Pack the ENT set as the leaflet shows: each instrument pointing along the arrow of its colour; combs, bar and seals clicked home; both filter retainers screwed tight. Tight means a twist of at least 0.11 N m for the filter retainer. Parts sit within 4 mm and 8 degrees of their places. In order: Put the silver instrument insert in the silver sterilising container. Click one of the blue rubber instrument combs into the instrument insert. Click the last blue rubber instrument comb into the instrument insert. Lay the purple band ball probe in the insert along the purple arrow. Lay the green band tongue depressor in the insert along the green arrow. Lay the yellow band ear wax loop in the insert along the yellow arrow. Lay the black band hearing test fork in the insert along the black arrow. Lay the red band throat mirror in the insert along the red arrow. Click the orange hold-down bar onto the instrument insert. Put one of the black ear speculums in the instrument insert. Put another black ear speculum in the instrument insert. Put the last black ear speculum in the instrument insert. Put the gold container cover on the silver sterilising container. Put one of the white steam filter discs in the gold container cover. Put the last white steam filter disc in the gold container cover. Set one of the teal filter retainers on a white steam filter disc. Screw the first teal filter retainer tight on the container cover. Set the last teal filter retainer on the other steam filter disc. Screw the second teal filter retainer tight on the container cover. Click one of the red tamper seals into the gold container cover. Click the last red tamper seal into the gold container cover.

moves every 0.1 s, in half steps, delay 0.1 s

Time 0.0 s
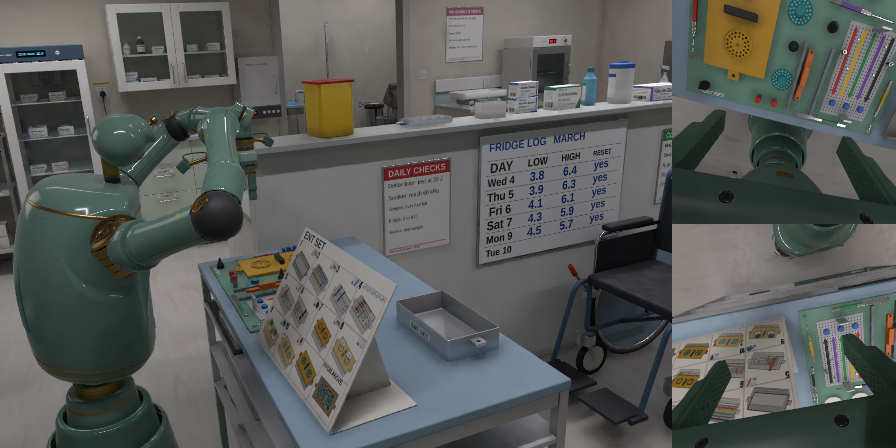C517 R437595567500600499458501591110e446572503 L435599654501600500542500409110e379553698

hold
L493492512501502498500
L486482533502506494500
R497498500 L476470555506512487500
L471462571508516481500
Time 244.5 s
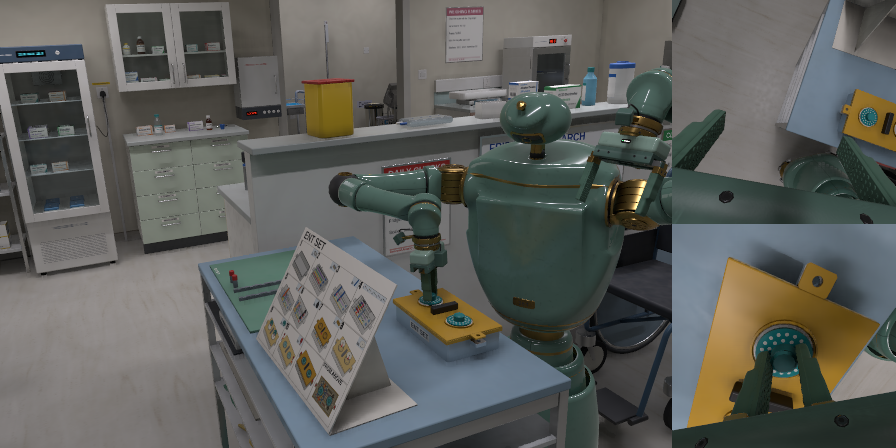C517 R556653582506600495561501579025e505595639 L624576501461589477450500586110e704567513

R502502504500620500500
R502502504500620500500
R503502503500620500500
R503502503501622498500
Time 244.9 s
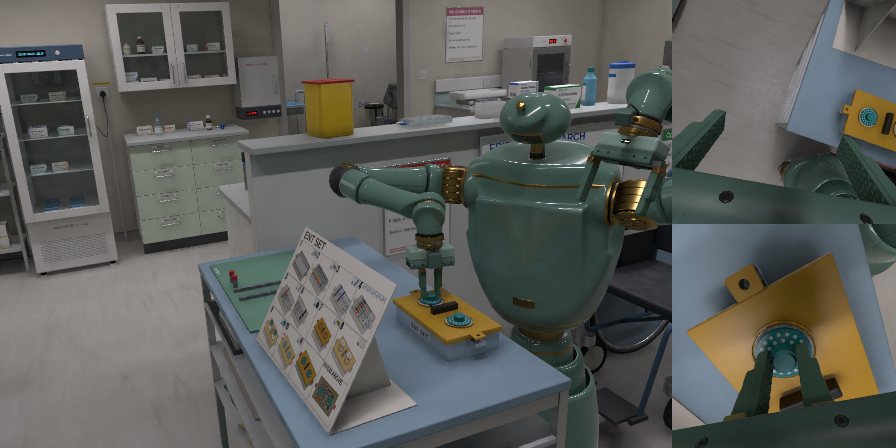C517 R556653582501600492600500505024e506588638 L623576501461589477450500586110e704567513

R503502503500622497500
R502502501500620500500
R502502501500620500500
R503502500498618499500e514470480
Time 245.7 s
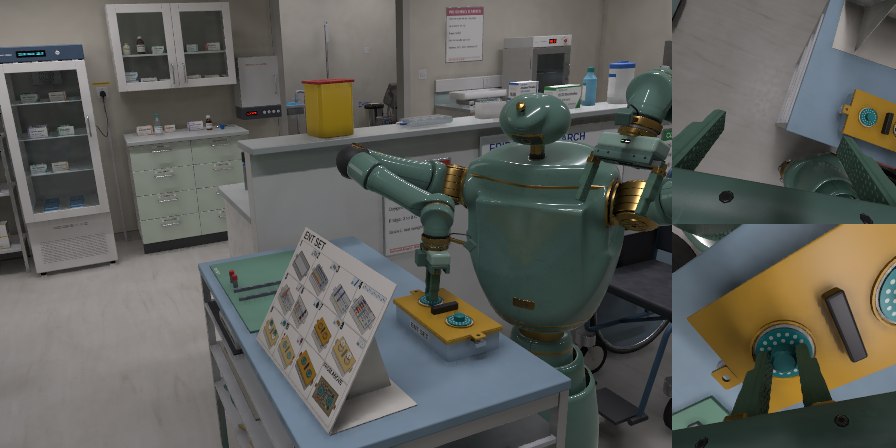C517 R557653582494600499508499400024e511574631 L623576501461589477450500586110e704567513

hold
R500500500500500500500
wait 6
R500500500500500500510
R500500500500500500509
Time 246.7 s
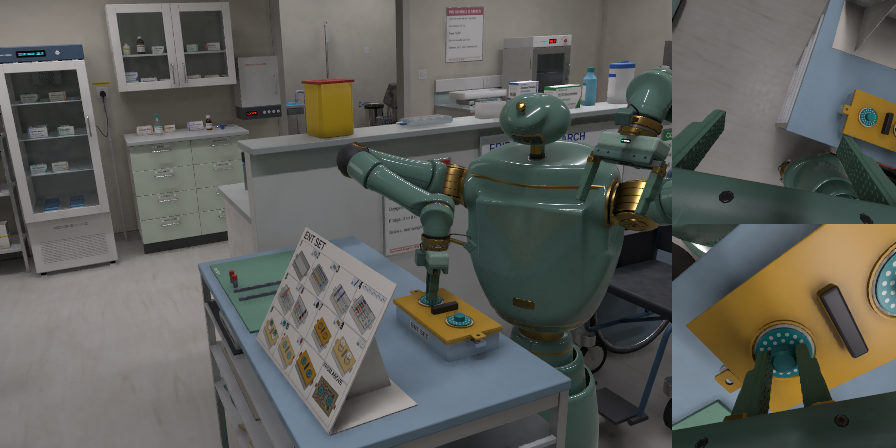C517 R557653582494600499505499400024e512573630 L623576501461589477450500586110e704567513

hold
hold
R502498501500498500500
R502500501500478497500
R502500501499452494500
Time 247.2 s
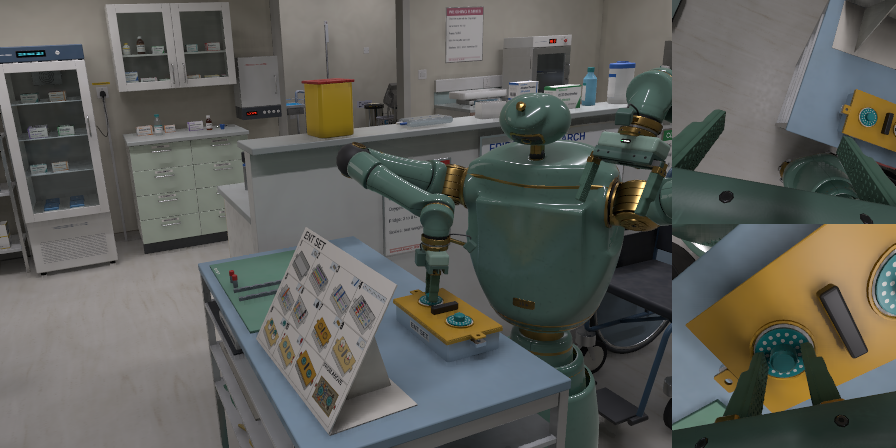C517 R557653582494600499507499400033e512573630 L623576501461589477450500586110e704567513

R500500503502424491500
R500500503505404491500
R500500503505394494500
R499500502501392498500
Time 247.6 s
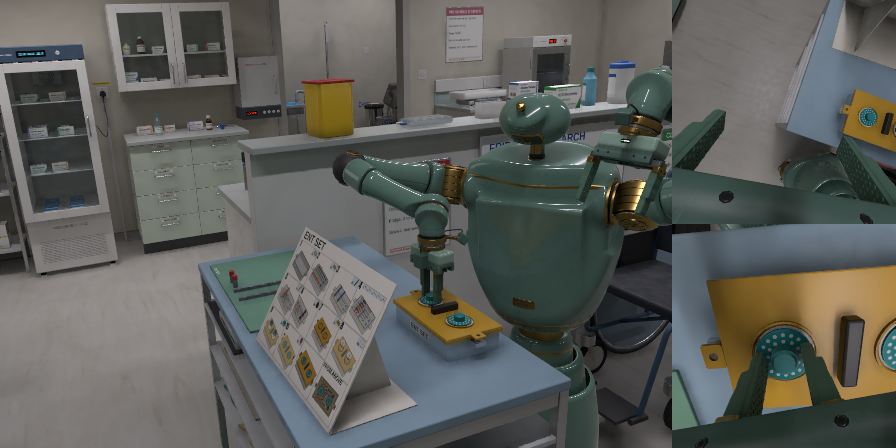C517 R557653582501600499560499420033e509579634 L623576501461589477450500586110e704567513

R499500502500390500500
R499500502502390501500
R499500502502390501500
R499500502500392500500
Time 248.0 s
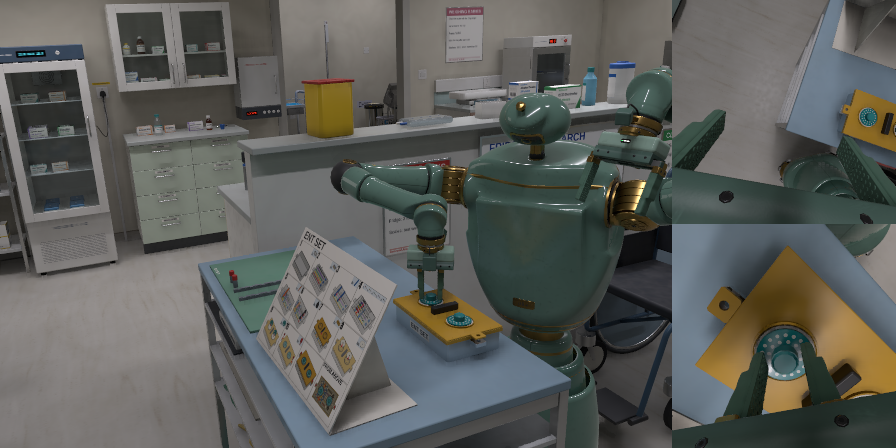C517 R556653582501600499599499487033e507585635 L623576501461589477450500586110e704567513

R499500502500390500500
R500498500500390500500e494538501
R500498500500390500500
R500500500500392500500
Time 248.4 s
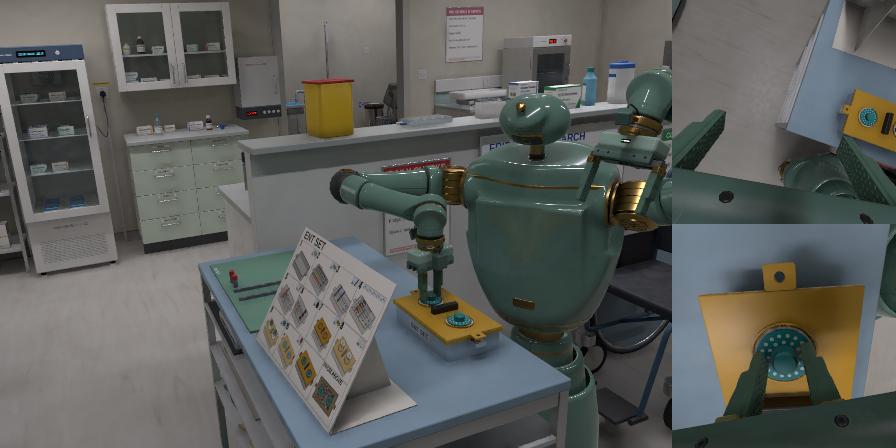C517 R556653582501600499579499562033e506592635 L623576501461589477450500586110e704567513

R500500500499392502500
R500500500499390502500
R500500500500390500500
R498500499500390500500
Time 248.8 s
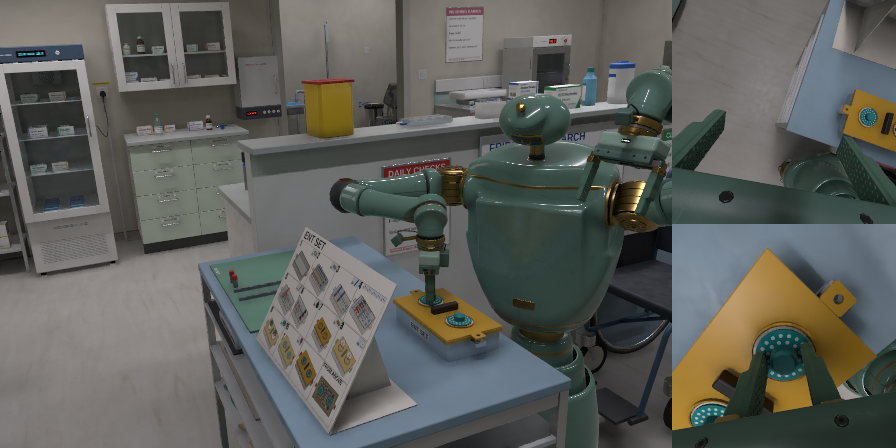C517 R556653582501600499511501599033e506598635 L623576501461589477450500586110e704567513

R501500498500390500500
R501500498500392500500
R501500498500392500500
R500500500499390502500
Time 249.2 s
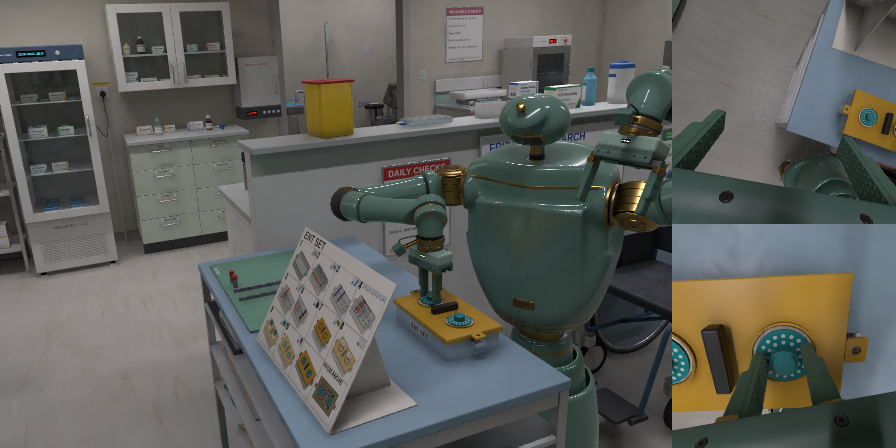C517 R556653581501600499438501578033e506604635 L623576501461589477450500586110e704567513

R502498501499390502500e507536498
R503498500500392500500
R503500500500392500500
R502502501500392500500
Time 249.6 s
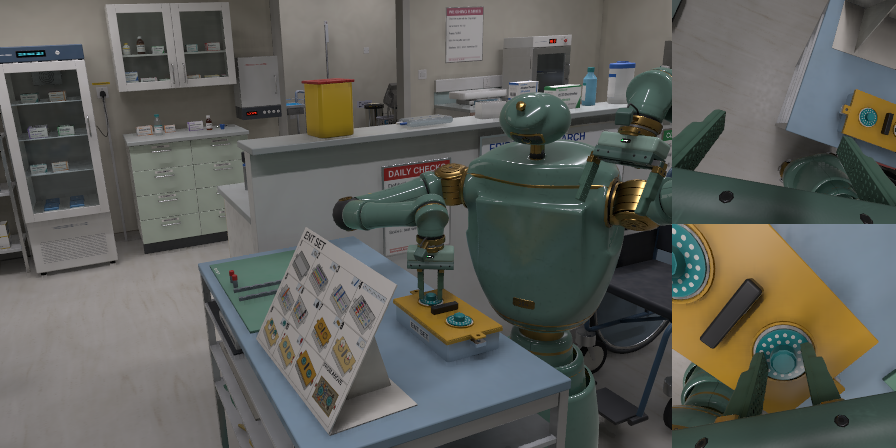C517 R556653581501600499401501510033e507611634 L623576501461589477450500586110e704567513

R502500501500404500500
R503498500500424500484
R502498501500454500500
R502500501500482500500
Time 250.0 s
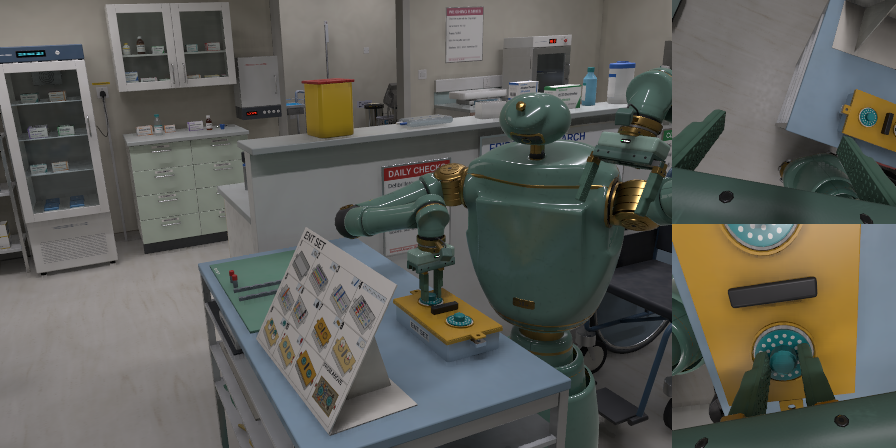C517 R556653581501600499414500449025e509617633 L623576501461589477450500586110e704567513

hold
hold
hold
R500500500500530500490e499498502
R499500502500562500500
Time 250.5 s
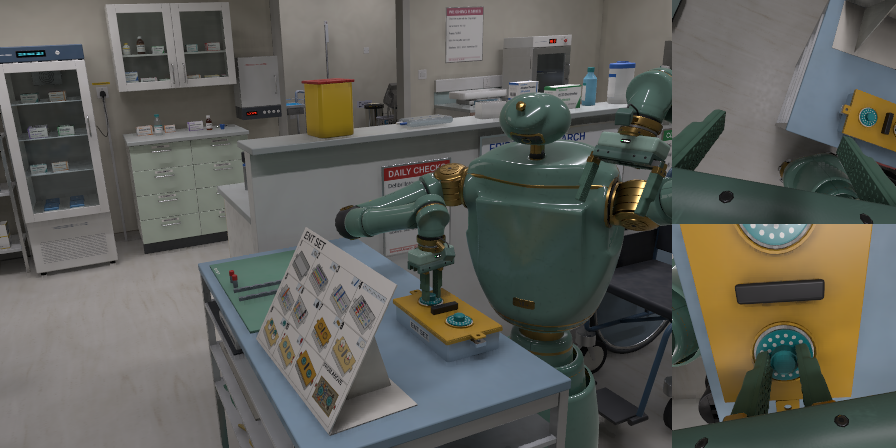C517 R556653581501600499416500446025e509617633 L623576501461589477450500586110e704567513

R499500502500590500500
R499500502500608500500
R499500502500618500500e493466502
R499500502500620500500
